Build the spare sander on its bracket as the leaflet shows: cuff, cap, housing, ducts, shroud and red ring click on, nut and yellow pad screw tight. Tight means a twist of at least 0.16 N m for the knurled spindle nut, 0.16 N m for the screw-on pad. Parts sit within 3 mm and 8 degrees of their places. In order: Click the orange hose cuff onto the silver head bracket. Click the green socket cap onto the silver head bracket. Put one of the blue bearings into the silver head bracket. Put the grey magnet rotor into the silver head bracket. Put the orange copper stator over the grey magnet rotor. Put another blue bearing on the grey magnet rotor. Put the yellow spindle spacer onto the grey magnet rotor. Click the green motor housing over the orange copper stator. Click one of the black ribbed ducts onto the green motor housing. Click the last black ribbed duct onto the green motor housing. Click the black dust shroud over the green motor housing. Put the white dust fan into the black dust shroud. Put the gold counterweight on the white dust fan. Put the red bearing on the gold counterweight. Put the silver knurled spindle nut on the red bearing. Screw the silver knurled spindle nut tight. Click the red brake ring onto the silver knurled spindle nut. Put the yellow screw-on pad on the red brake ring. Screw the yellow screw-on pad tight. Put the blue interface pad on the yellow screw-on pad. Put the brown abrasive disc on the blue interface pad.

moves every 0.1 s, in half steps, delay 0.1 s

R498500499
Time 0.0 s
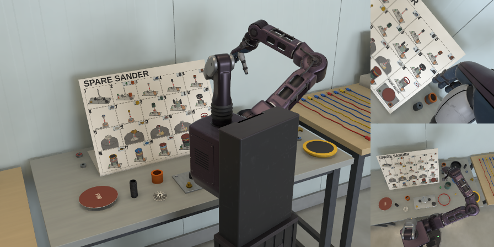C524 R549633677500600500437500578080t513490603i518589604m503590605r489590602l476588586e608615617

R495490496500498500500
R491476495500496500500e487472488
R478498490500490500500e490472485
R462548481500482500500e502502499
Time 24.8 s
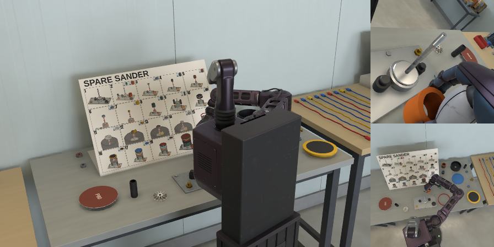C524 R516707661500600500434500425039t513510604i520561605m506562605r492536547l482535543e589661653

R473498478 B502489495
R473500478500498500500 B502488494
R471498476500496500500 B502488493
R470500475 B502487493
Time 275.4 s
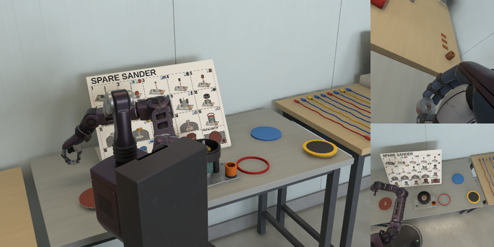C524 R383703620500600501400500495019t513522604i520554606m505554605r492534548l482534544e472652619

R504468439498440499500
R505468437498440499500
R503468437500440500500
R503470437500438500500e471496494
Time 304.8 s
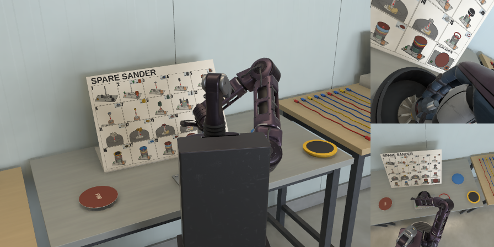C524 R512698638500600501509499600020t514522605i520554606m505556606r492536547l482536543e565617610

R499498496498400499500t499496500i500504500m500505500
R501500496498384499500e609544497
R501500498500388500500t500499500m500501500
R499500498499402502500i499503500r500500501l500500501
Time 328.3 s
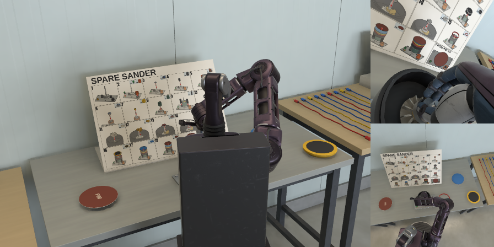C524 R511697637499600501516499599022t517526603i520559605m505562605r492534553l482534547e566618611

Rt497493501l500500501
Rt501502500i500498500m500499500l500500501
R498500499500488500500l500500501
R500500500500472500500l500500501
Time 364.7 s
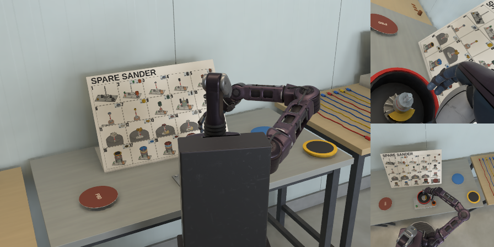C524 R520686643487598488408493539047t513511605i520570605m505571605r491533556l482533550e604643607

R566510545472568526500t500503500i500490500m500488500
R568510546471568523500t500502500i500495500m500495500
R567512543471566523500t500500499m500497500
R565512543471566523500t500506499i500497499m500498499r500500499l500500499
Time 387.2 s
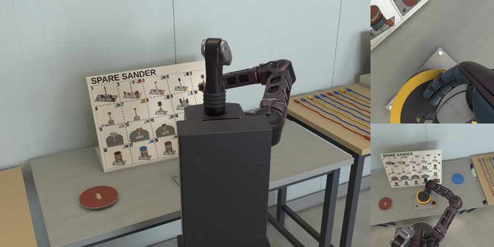C524 R512686645434568469562573529019t513523605i520556606m505554605r492534555l482533550e582621621

R501504407
R453506414m500509503
R418506452
R401506498
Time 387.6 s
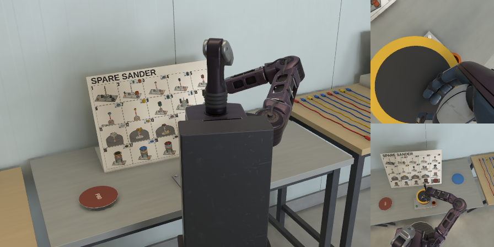C524 R511685629434569470562573529020t513523605i520556606m505556605r492534555l482533550e587617617

R417506546m501508502
R449506579
R498506589m501508501
R543506578e518518501
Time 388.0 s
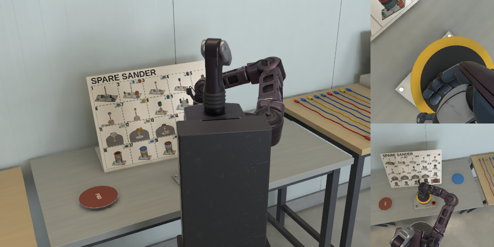C524 R498686639434569469562573529020t513523605i520556606m505556606r492534555l482533550e573619623

R574506547
R590506504
R578506457
R549506420
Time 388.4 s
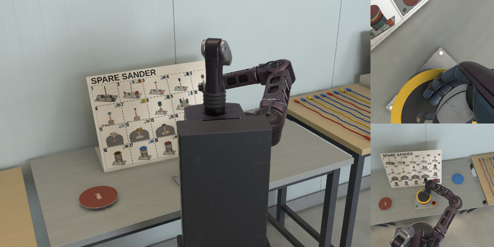C524 R510686646434568469562573529019t513523605i520556606m505554605r492534555l482533550e581621621

R500504409m500510502
R451504416e474482505
R416506452m500510502e434484521
R401508498
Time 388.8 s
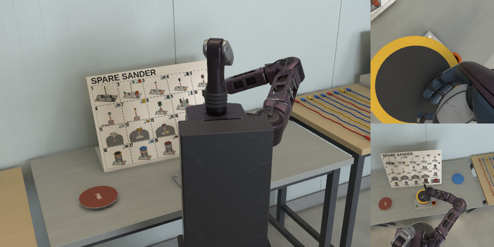C524 R511686629434568470562573529020t513523605i520556606m505556605r492534555l482533550e587618618

R417508546
R451508580
R500508591m501508502
R544506581
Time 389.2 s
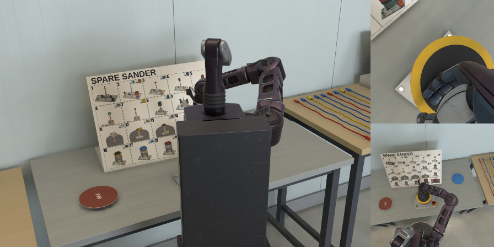C524 R498686639434569469562573529020t513523605i520556606m505556605r492534555l482533550e573619623

R575506545
R591508502e579500476
R578508457
R551510421m501511503
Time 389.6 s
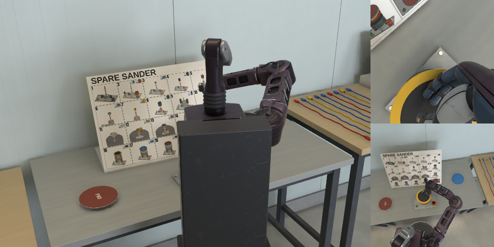C524 R512686645434568469562573529019t513523605i520556606m505553605r492534555l482533550e582622621

R511510408
R475510416
R446512440m500513503
R425512463
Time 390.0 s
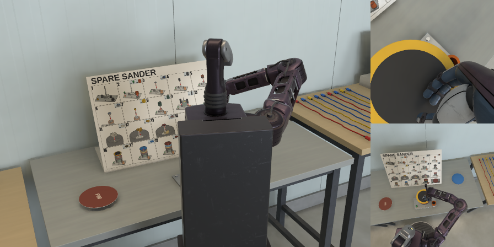C524 R514687630434569470562573530019t513523605i520556606m506553605r492534555l482533550e590619617

R418512490
R419512517498500501500m500513503e431508525
R432512544m500513503e438514520
R451512563m501514503
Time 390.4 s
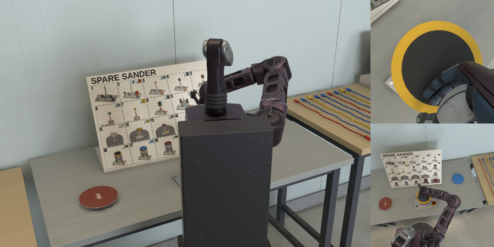C524 R500687630435569469563572529019t513523605i520556606m504554605r492534555l482533550e577618621

R477512577m501514503
R505512580m501515503
R532510571
R555510555m502517503
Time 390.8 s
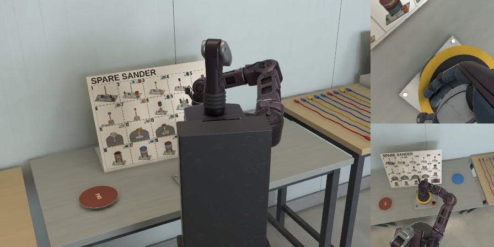C524 R497687643434569469562573529018t513523605i520556606m504552605r492534555l482533550e571622624

R572510532m502518503
R579510507m503519503e565500483
R574508479m502520503
R565508453
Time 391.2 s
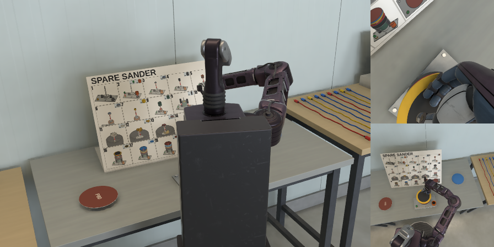C524 R508687648434568469562573529018t513523605i520556606m506551604r492534555l482533550e580623622

R543510435m501521503
R519510422
R505512431m499520503
R498512456m498519503
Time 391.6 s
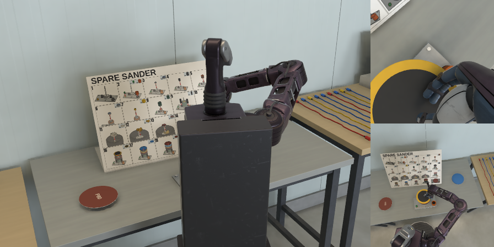C524 R518686637434569470562572530020t513523605i520556606m508556605r492534555l482533550e591621617

Rm497518503
R497514489
Rm496516503
R499510489m496516503
R501490496496506501500m495516503
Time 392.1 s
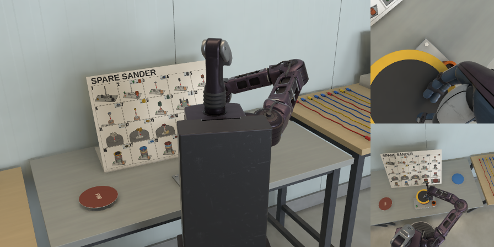C524 R517686635434569470562572531021t513523605i520556606m507557605r492534555l482533550e592620616

R508468510496514501500m496515503
R522462548498530501500m497511502e511482489
R534468580500544500500m501494499
R538482596500554500500m502486498
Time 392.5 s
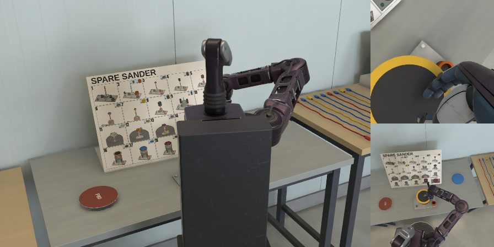C524 R519681638432569475565573523028t513523605i520556606m503571608r492534555l482533550e593618615

R538492596501554498500m502486497
R535510591501552498500
R532528586501548498500
R530552581501546498500e479526517
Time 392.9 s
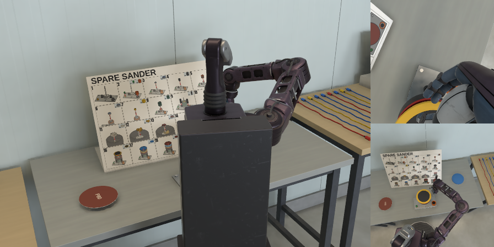C524 R527680658428569501569572499021t513523605i520556606m505557606r492534555l482533550e592618615

R529568576501542498500
R528580572501540498500
R527588570501540498500
R525592567503540497500
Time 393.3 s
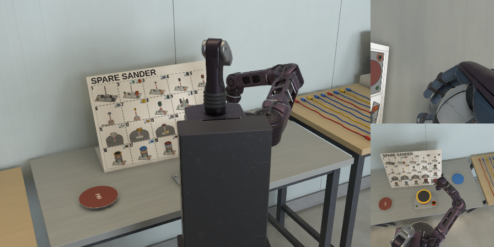C524 R534692675432570521566571478020t513523605i520556606m505556605r492534555l482533550e587626620

R524588565503538497500
R519568551502530499500
R511548534501520498500
R504524516502510499500
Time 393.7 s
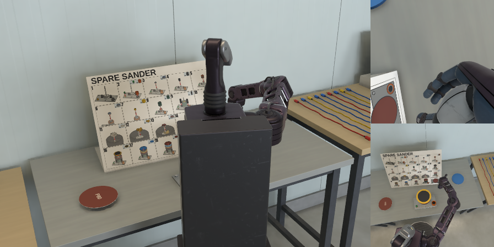C524 R539709688440571537560571462020t513523605i520556606m505556605r492534555l482533550e579638624

R499508504
hold
hold
B502498500
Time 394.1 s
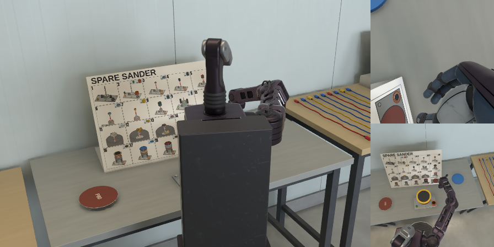C524 R540712691442571540558571460020t513523605i520556606m505556605r492534555l482533550e577641625

B508491500
B516481500
B525471500
B532463500
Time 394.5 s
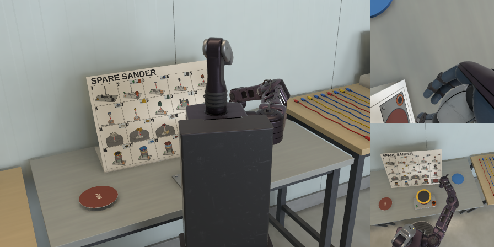C524 R543711693442571541559571460020t513523605i520556606m505556605r492534555l482533550e580641628

B538455500
B541451500
B543449500
B543450499
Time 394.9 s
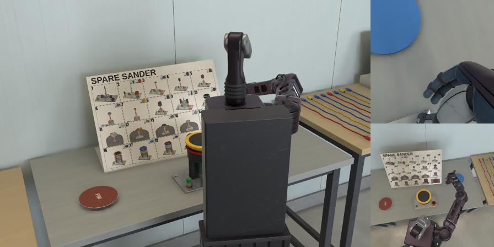C524 R557712708442571540558571460020t513523605i520556606m505556605r492534555l482533550e596641644

B541453499
B536458500
B530465500
B522474500
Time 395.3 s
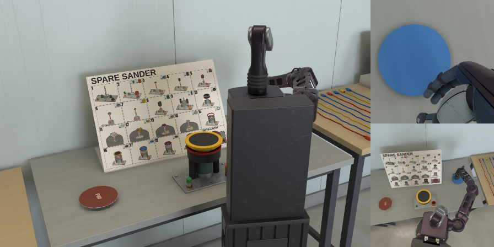C524 R576712727442571540558571460020t513523605i520556606m505556605r492534555l482533550e614641662

B514483500
hold
hold
hold
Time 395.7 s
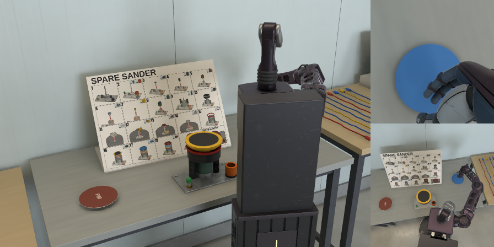C524 R585712736442571540558571460020t513523605i520556606m505556605r492534555l482533550e622641670

hold
hold
hold
hold
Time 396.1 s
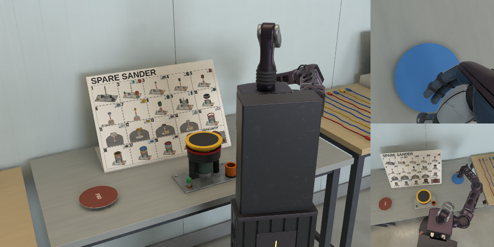C524 R584712736442571540558571460020t513523605i520556606m505556605r492534555l482533550e621641670

hold
R502522494
R507542491
R506536493
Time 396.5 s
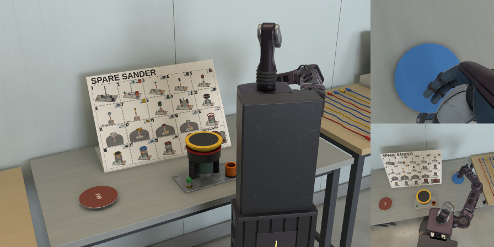C524 R585713735442571540558571460020t513523605i520556606m505556605r492534555l482533550e621642670

R503512497
hold
hold
hold
